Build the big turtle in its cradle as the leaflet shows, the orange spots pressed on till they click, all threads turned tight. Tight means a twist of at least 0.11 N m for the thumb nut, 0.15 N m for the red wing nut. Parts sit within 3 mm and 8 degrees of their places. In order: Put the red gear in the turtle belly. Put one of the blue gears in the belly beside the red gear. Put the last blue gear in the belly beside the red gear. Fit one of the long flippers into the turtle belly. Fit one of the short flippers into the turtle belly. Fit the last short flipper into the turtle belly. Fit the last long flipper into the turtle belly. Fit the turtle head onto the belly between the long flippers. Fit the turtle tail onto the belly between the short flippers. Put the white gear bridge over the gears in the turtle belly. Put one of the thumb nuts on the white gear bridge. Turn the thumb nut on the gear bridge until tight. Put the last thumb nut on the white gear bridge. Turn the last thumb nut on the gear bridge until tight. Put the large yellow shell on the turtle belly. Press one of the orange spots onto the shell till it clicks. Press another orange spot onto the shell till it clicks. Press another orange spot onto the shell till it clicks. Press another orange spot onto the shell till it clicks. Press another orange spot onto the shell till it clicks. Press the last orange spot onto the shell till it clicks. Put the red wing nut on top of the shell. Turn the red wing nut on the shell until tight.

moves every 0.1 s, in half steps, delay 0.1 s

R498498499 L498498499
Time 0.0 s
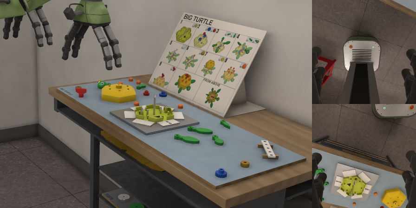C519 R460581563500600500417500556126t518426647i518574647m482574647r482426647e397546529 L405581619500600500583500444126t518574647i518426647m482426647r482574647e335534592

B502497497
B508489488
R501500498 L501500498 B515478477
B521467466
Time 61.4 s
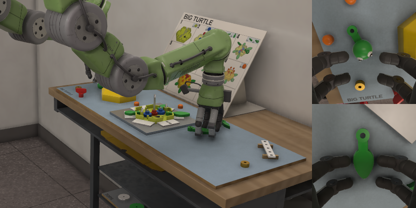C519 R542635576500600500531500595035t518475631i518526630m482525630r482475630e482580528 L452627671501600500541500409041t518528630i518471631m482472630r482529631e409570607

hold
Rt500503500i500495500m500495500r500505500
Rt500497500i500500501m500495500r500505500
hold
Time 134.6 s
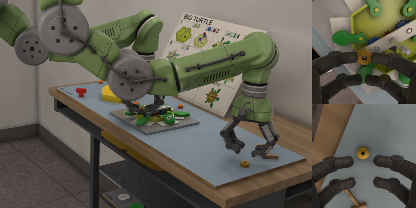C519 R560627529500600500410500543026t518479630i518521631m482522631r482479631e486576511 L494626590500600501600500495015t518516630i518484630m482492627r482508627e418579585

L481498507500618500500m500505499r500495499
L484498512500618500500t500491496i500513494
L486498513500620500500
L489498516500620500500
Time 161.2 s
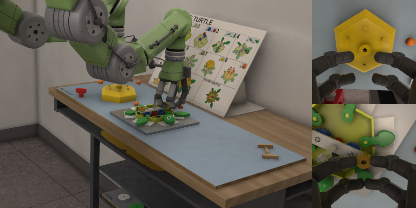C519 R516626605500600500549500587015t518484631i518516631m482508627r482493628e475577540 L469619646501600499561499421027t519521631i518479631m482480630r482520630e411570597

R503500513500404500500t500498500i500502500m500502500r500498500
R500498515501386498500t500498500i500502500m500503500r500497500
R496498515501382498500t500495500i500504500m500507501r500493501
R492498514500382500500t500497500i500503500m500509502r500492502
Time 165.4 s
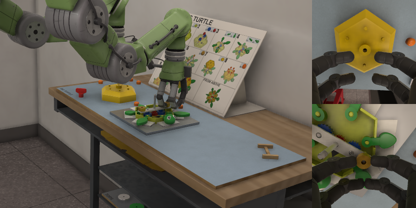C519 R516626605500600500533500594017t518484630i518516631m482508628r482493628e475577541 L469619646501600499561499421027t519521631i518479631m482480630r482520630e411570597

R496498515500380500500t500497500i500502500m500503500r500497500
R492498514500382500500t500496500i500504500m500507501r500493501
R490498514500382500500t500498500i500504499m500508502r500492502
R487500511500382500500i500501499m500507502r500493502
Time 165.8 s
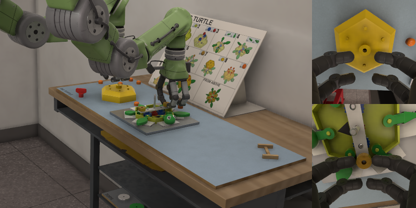C519 R515626609500600500439500579024t518480631i518520631m482513628r482487628e476573544 L469619646501600499561499421027t519521631i518479631m482480630r482520630e411570597

R483498508502382501500m500505502r500495502
R481498503502382501500t500501500i500498500
R482498499500390500500
R488498497500430500500
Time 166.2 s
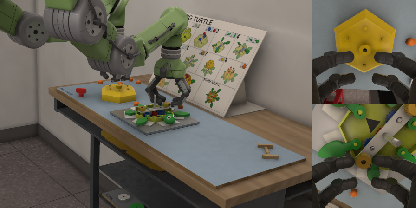C519 R512626611500600500400500503024t518480631i518520630m482519630r482481630e474572544 L469619646501600499561499421027t519521631i518479631m482480630r482520630e411570597

hold
R501500498501496498500
hold
hold
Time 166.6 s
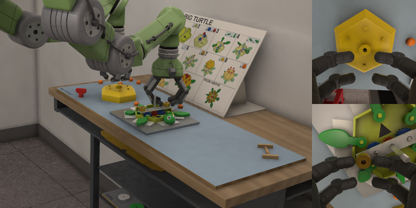C519 R511626611500600500402500482023t518481631i518519631m482519630r482481630e474572544 L469619646501600499561499421027t519521631i518479631m482480630r482520630e411570597

R499498498500502500500t500503500i500497500m500498500r500503500
Rt500505500i500495500m500495500r500505500
R499498498500502500500t500505500i500495500
Rt500499500i500495500m500495500r500505500
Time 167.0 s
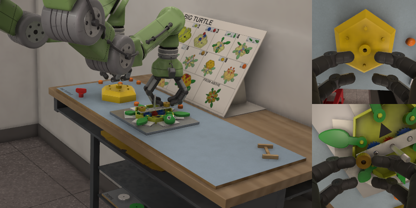C519 R511626611501600500402501482018t518483631i518517631m482517630r482483631e474572544 L469619646501600499561499421027t519521631i518479631m482480630r482520630e411570597

R501498498500502500500t500500499i500498499m500499499r500502499
R501498498500512500500t500504497i500493496m500495497r500505497
R509500498502552501500t500508496i500489494m500492495r500509495
R515500498502594501500t500508496i500488493m500491495r500509495
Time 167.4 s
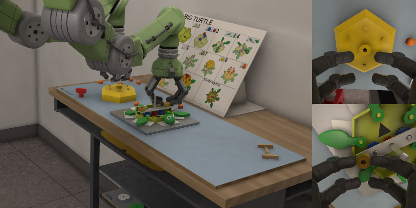C519 R511626611501600500400501492016t518483630i518515630m482512629r482489629e474573544 L469619646501600499561499421027t519521631i518479631m482480630r482520630e411570597

R517498492500614500500t500509496i500487493m500492496r500508496
R515498490500618500500i500486493m500495498r500505498
R512498487500618500500
R511498484500618500500m500496499
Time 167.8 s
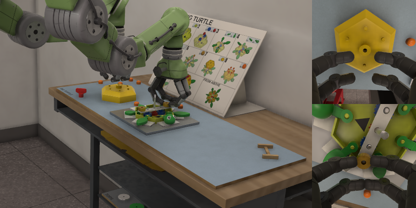C519 R515626610500600500428500569014t518485630i518515630m482507626r482494626e476574544 L469619646501600499561499421027t519521631i518479631m482480630r482520630e411570597

R507498481500618500500i500487494r500504498
R503498480500618500500t500507496i500488494m500497499r500502499
R499498481500618500500t500506497i500489495m500498500
R495500482502610501500i500490495m500499500r500501500
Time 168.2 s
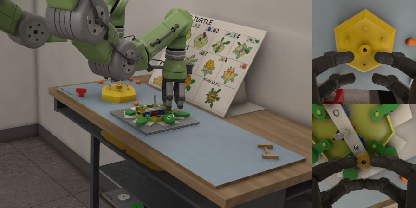C519 R516626607500600500498500600014t518485630i518515631m482507627r482494627e476575542 L469619646501600499561499421027t519521631i518479631m482480630r482520630e411570597

R496500486500570500500t500505497m500500501r500500501
R498498493500524500500t501505498i500491496
Ri500492496m500501500r500499500
Rt500504498
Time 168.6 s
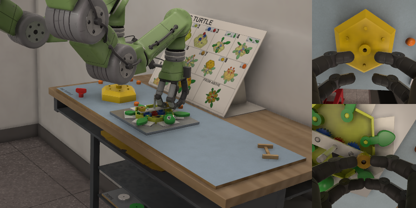C519 R516626604500600500549500587015t518485630i518515631m482507628r482493628e475577540 L469619646501600499561499421027t519521631i518479631m482480630r482520630e411570597

Rt500503499i500494498m500501500
R501500498500498500500t500501499i500498499m500500501
R500500500500488500500t500499500i500501500
R500498506500446500500t500499500m500501500r500499501
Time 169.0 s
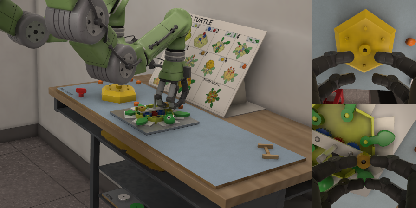C519 R516626604500600500549500587015t519484631i518516631m482508628r482493628e475577540 L469619646501600499561499421027t519521631i518479631m482480630r482520630e411570597

R503498513500404500500t500498500i500502500m500502500r500498501
R502498515500386500500t500497500i500502500m500503500r500497501
R498498516501382498500t500495500i500505500m500507501r500492501
R492498514500382500500t500497499i500503499m500508501r500491501
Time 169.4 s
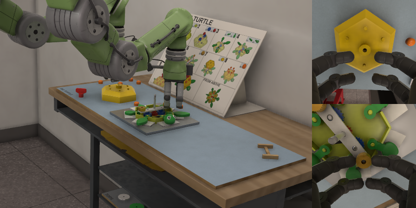C519 R517626607500600500490500600020t519482631i518518631m482510628r482491629e476575542 L469619646501600499561499421027t519521631i518479631m482480630r482520630e411570597

R488498513500380500500t500500499i500501499m500507501r500492501
R485498510500382500500t500501500m500505501r500495501
R484498506500382500500t500501500i500499500m500503501r500497501
R482498503500380500500
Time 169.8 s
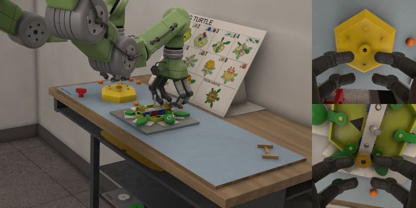C519 R514626610500600500416500555025t519480630i518521630m482518630r482482630e475573544 L469619646501600499561499421027t519521631i518479631m482480630r482520630e411570597

R481498501500390500500t500501500
R488500497502432501500
R497500497502476501500
hold
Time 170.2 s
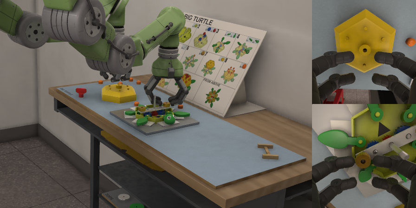C519 R511626611500600500401500483023t519480630i518520631m482519630r482481630e474573544 L469619646501600499561499421027t519521631i518479631m482480630r482520630e411570597

hold
Rt500503500i500497500m500498500r500503500
R499498498500502500500t500505500i500495500m500495500r500505500
Ri500495500
R499498498500502500500t500499500i500495500m500495500r500505500
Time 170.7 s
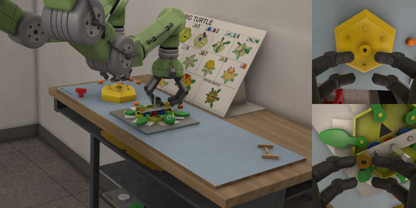C519 R511626611500600500402500482019t519483631i518518631m482518630r482483630e474573544 L469619646501600499561499421027t519521631i518479631m482480630r482520630e411570597

Rt500500499i500498499m500499499r500502499
R501498498500510500500t500504497i500493496m500495497r500505497
R509498498500552500500t500508496i500489494m500491495r500509495
R516498496500596500500t500508496i500488494m500491495r500509495
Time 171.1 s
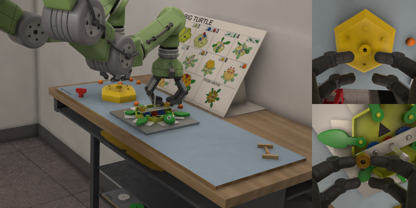C519 R511626611500600500400500491016t519483630i518515630m482512629r482488629e474573544 L469619646501600499561499421027t519521631i518479631m482480630r482520630e411570597

R517498492501614498500t500509496i500487494m500492496r500508496
R515498490501618498500t500509496m500495498r500505498
R512498487500618500500
R511498484502618501500i500486493
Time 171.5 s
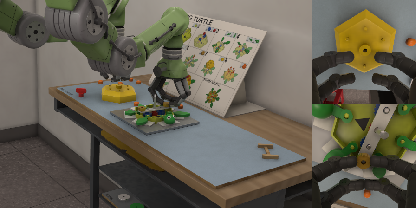C519 R515626610501600500421500561014t519485630i518515630m482507626r482494626e475574544 L469619646501600499561499421027t519521631i518479631m482480630r482520630e411570597

R507498481502620501500t500508496i500487494m500496499
R502498480500618500500t500507496i500489494m500498499r500503499
R497500481500618500500t500506497i500490495m500499500r500502500
R495500482500610500500r500501500
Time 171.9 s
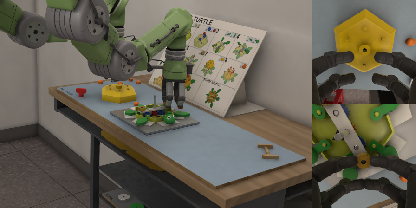C519 R516626606501600500509500600014t519485631i518515631m482507627r482494627e475577541 L469619646501600499561499421027t519521631i518479631m482480630r482520630e411570597

R495498488500568500500t500505497i500491496m500500501r500499500
R497498495500526500500t500505498i500492496m500501500
Rt500504498m500501500r500499500
Rm500501500
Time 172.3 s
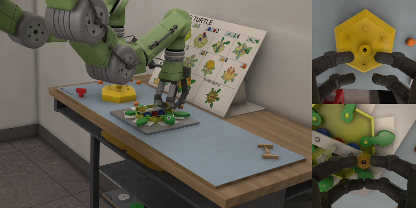C519 R516626604501600500550500587015t519485631i518515631m482507628r482493628e475577540 L469619646501600499561499421027t519521631i518479631m482480630r482520630e411570597

hold
Rt500505497m500499500r500501500
Rt500506497i500491496
R498498499r500502499
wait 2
R498498499500496500500t500504498i500493497r500501500
R498498501500486500500t500501499i500498499r500500501
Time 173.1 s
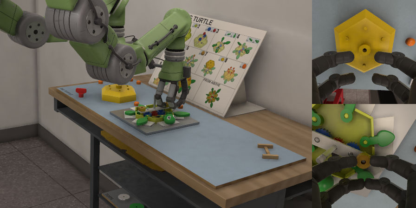C519 R516626605501600500549500587015t519484631i518515631m482508628r482493627e475577540 L469619646501600499561499421027t519521631i518479631m482480630r482520630e411570597

R500498506500448500500t500499500i500501500m500501500r500499500
R501498513500406500500t500499500i500501500m500502500r500498500
R500498515500386500500t500498500i500502500m500503500r500497500
R498498516500382500500t500498500i500502500m500503500r500497500
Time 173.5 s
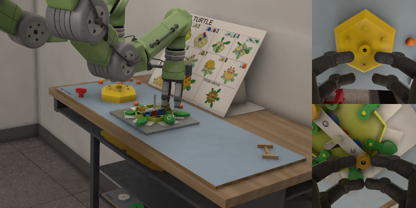C519 R516626607500600500502500600018t519483631i518517631m482509628r482492628e475576542 L469619646501600499561499421027t519521631i518479631m482480630r482520630e411570597

R492500514500380500500t500495500i500505500m500507501r500493501
R490500512500382500500t500497500i500503500m500508502r500492502
R487498509500382500500t500499500i500501499m500507502r500492502
R483496508500382500500t500501500
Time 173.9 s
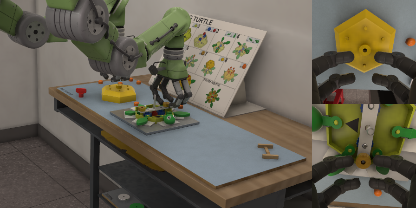C519 R515626610500600500423500563026t519479631i518521631m482516629r482485629e476574544 L469619646501600499561499421027t519521631i518479631m482480630r482520630e411570597

R481498503500382500500t500502500m500503501r500497501
R484498500500390500500r500498501
R490500497501432498500
R496500499500476500500
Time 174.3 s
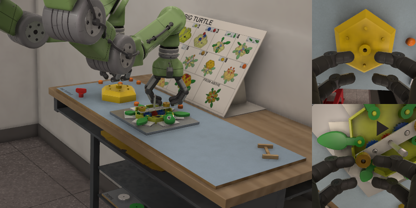C519 R511626611500600500401500486023t519480631i518520630m482519630r482481630e474572544 L469619646501600499561499421027t519521631i518479631m482480630r482520630e411570597

R499498498
hold
Rt500503500i500497500m500498500r500503500
Rt500505500i500495500m500495500r500505500
hold
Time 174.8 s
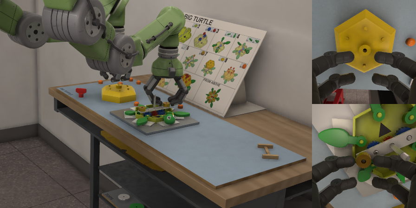C519 R511626611500600500402500482022t519481631i518519630m482519630r482481631e474572544 L469619646501600499561499421027t519521631i518479631m482480630r482520630e411570597

R499498498502502501500t500499499i500495500m500495500r500505500
Rt500500499i500498499m500499500r500502499
R501500498501502498500t500504497i500494496m500495497r500505497
R502500499501510498500t500508496i500490494m500492495r500509494
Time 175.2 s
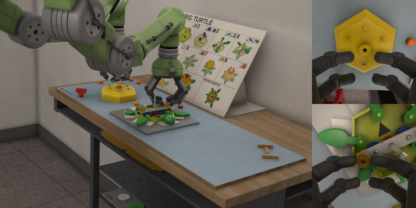C519 R511626611500600500401500483017t519483631i518516631m482514630r482487630e474573544 L469619646501600499561499421027t519521631i518479631m482480630r482520630e411570597

R507498498500552500500t500508495i500488493m500490494r500510494
R513498497500596500500t500509496i500487494m500492496r500508496
R516498494500614500500m500495499r500505499
R515498490500618500500
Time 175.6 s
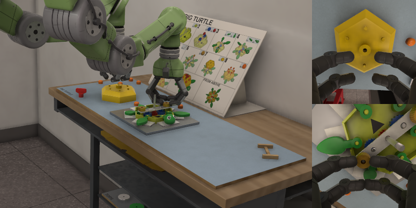C519 R513626611500600500402500521014t519484630i518515630m482507626r482494625e475573544 L469619646501600499561499421027t519521631i518479631m482480630r482520630e411570597

R512498487502618501500
R509498484502618501500
R505498481500618500500t499507496i500489495m500498498r500502499
R502498480500620500500t499506497i500490496m500499499r500501500
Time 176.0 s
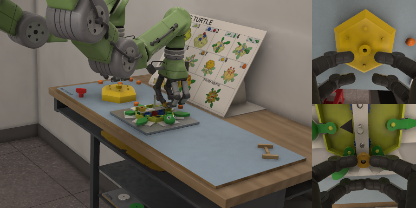C519 R516626609500600501455500589014t519485630i518515630m482507627r482495627e476574543 L469619646501600499561499421027t519521631i518479631m482480630r482520630e411570597

R497500481500618500500i500491496r500499500
R495500482500610500500t500505497m500499500
R497498489500568500500i500492496m500501500r500499500
R497498495500524500500t500505498
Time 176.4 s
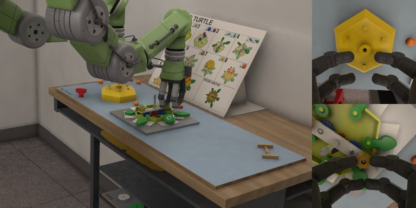C519 R516626605500600500540500592015t518485631i518515631m482507627r482493627e475577541 L469619646501600499561499421027t519521631i518479631m482480630r482520630e411570597

hold
hold
R501500498500496500500t500504498i500493497m500499500r500501500
R500500500500486500500t500501499i500498499
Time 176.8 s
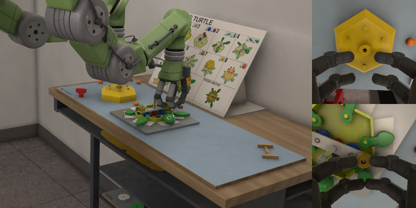C519 R516626605500600500549500587015t518484631i518515631m482508627r482493627e475577540 L469619646501600499561499421027t519521631i518479631m482480630r482520630e411570597

R500498506500446500500t500499500i500501500m500501500r500499500
R503498513500406500500t500499500i500501500m500502500r500498500
R500500515500386500500t500498500i500502500m500503500r500497500
R498498516500382500500t500498500i500502500m500503500r500497500
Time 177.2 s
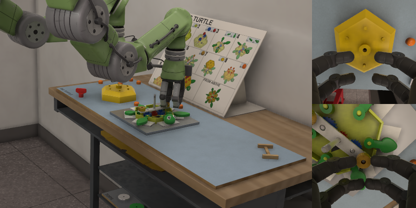C519 R516626607500600500501500600018t518483631i518517631m482509627r482492627e476575542 L469619646501600499561499421027t519521631i518479631m482480630r482520630e411570597

R492498514500382500500t500496500i500504500m500507501r500493501
R490498512501382498500t500497500m500507502r500492502
R487498509501382498500t500499500i500501500m500507503r500492503
R483498508500382500500
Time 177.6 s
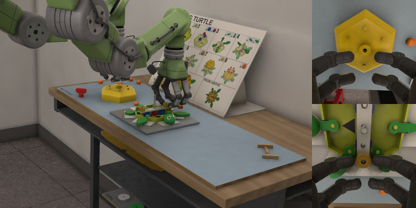C519 R515626610500600500430500572025t518479631i518520631m482515628r482487628e476574544 L469619646501600499561499421027t519521631i518479631m482480630r482520630e411570597

R481500503500382500500
R481498501500390500500t500501500r500498501
R488498497500430500500m500501500
hold
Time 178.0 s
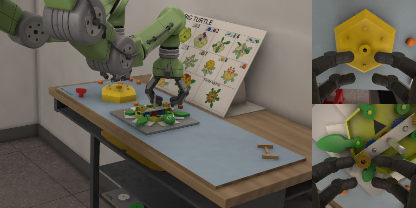C519 R511626611500600500400500493024t518480631i518520631m482519630r482482630e474573544 L469619646501600499561499421027t519521631i518479631m482480630r482520630e411570597

hold
hold
R501500498500500500500
Rt500503500i500497500m500497500r500503500
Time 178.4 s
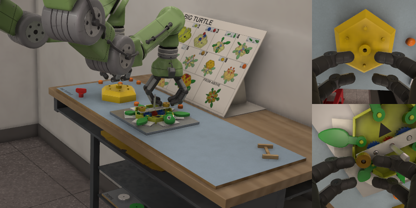C519 R511626611500600500402500482023t518480631i518520631m482519630r482481631e474573544 L469619646501600499561499421027t519521631i518479631m482480630r482520630e411570597

R499498498t500505500i500495500m500495500r500505500
R499498498500502500500i500495500r500505500
Rt500504500i500494500m500495500r500505500
R499498498500502500500t500500499i500497498m500498499r500502499
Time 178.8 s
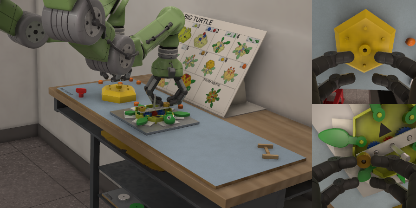C519 R511626611500600500402500483017t518484631i518517631m482515630r482485631e474573544 L469619646501600499561499421027t519521631i518479631m482480630r482520630e411570597

R499498498500502500500t501503496i500492495m500494496r500506496
R501500498500510500500t501507495i500488492m500491494r500509494
R509498498500552500500t500508495m500491495r500509494
R515496498500596500500t500509496i500487494m500493497r500507497
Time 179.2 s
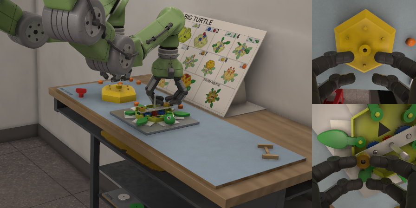C519 R512626611500600500400500500015t519484630i518515630m482507626r482493626e474573544 L469619646501600499561499421027t519521631i518479631m482480630r482520630e411570597

R516496494502614501500r500505499
R515498490502618499500t500509496m500496499
R512498487500620500500
R509498484500618500500
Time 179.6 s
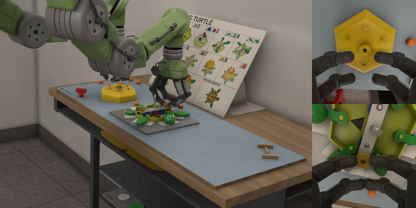C519 R515626610500600500428500570014t519484630i518515630m482507627r482494627e475574544 L469619646501600499561499421027t519521631i518479631m482480630r482520630e411570597

R505498481500618500500t500507496i500489495m500498499r500502499
R502498480500618500500t500506497i500490496m500499500r500501500
R497500481500618500500i500491496r500500499
R495500482500610500500t500505497m500500501r500499500
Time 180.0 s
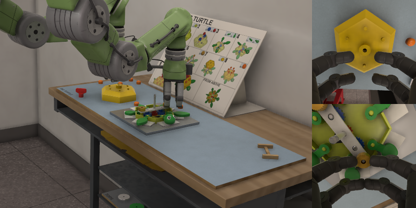C519 R516626606500600500509500600015t519484631i518515631m482507627r482494627e476576542 L469619646501600499561499421027t519521631i518479631m482480630r482520630e411570597

R495498488500568500500i501492496
R497498495500526500500m500501500
Rt500505498
hold
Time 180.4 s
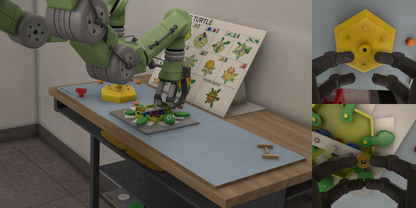C519 R516626605500600500550500587015t519484631i518515631m482508628r482493627e475577540 L469619646501600499561499421027t519521631i518479631m482480630r482520630e411570597

Rt500504498i500494497
R498498499500496500500t500501499i500498499
R498498499500486500500t500499500i500501500r500499500
R500498506500448500500t500499500i500501500m500501500r500498500
R503500513500406500500t500498500i500502500m500502500r500497500
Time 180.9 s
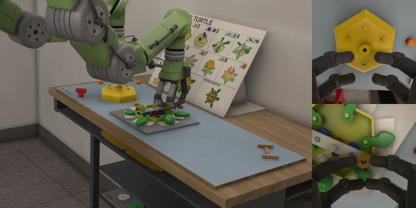C519 R516626605500600500545500589017t519483631i518516631m482508628r482493627e475577541 L469619646501600499561499421027t519521631i518479631m482480630r482520630e411570597

R500498515500386500500t500497499m500503500r500497500
R498498514500382500500t500495500i500504500m500507501r500493501
R492498514500382500500t500498500m500508502r500492502
R490498514500384500500i500502499m500507502r500493502
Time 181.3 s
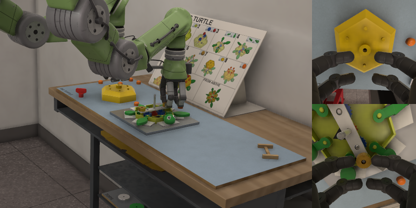C519 R516626608500600500469500595022t519480630i518518631m482511628r482489627e476575543 L469619646501600499561499421027t519521631i518479631m482480630r482520630e411570597

R487498511500384500500t500502500i500500499m500505502r500495502
R484498506500382500500
R483498501500384500500m500502501r500498501
R484498500502392501500
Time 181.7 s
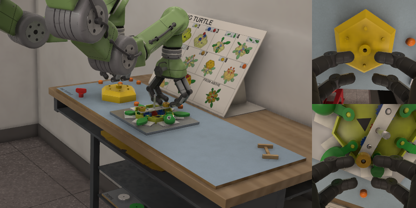C519 R513626611500600499407500535024t519480631i518520631m482518630r482482630e475573545 L469619646501600499561499421027t519521631i518479631m482480630r482520630e411570597

R488498499502432501500
R494500498500476500500
hold
hold
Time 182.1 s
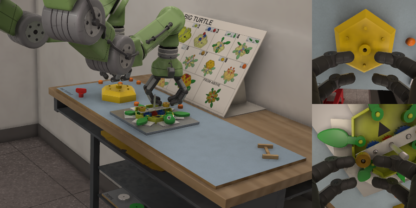C519 R511626611500600500401500484023t519481631i518520631m482519630r482481630e474573544 L469619646501600499561499421027t519521631i518479631m482480630r482520630e411570597

R501498498t500503500i500497500m500497500r500502500
Rt500505500i500495500m500495500r500504500
Rt500505500i500495500r500505500
Rt500501500i500495500m500495500r500505500
